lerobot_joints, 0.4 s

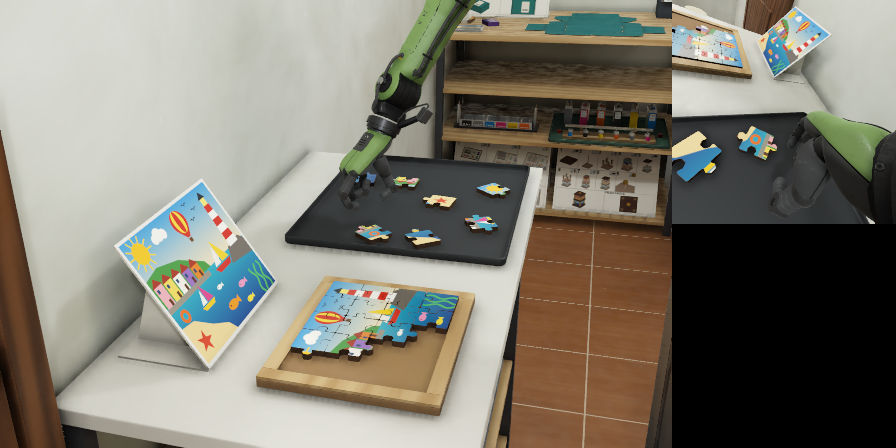R joints -57 74 71 12 95, 213 -611 42, -6 13 -99, 93 -36 -10, 31, tips 16 15 108, 16 79 108, 7 44 74, -10 40 66. Torso joints 832. Base. Camera 1328 231 623, -70 -59 -40, -63 78 -3
{"j1.pos": -57.1, "j2.pos": 74.2, "j3.pos": 71.2, "j4.pos": 12.0, "j5.pos": 95.5, "grip.pos": 32, "thumb_x.pos": 15.6, "thumb_y.pos": 15.4, "thumb_z.pos": 107.6, "index_x.pos": 16.1, "index_y.pos": 78.8, "index_z.pos": 108.3, "middle_x.pos": 6.6, "middle_y.pos": 44.0, "middle_z.pos": 74.3, "ring_x.pos": -9.8, "ring_y.pos": 40.1, "ring_z.pos": 65.8, "t1.pos": 831.5, "forward.pos": 0.0, "left.pos": 0.0, "turn_left.pos": 0.0}

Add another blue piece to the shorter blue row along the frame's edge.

{"j1.pos": -59.8, "j2.pos": 71.2, "j3.pos": 55.5, "j4.pos": 17.6, "j5.pos": 108.9, "grip.pos": 32, "thumb_x.pos": 15.5, "thumb_y.pos": 15.4, "thumb_z.pos": 107.6, "index_x.pos": 16.1, "index_y.pos": 78.8, "index_z.pos": 108.2, "middle_x.pos": 6.6, "middle_y.pos": 44.0, "middle_z.pos": 74.4, "ring_x.pos": -9.8, "ring_y.pos": 40.1, "ring_z.pos": 65.9, "t1.pos": 831.5, "forward.pos": 0.0, "left.pos": 0.0, "turn_left.pos": 0.0}
